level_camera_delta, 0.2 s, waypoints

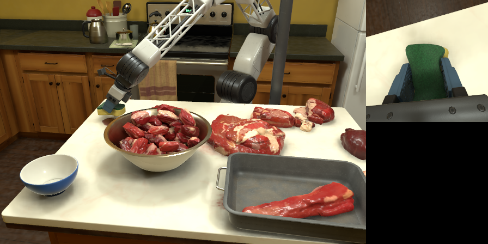R -294 504 1203, -55 83 11, 20 0 98, 44. Camera 565, 0 43 90, 100 1 0

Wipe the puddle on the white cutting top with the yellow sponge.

R506501513500498500499
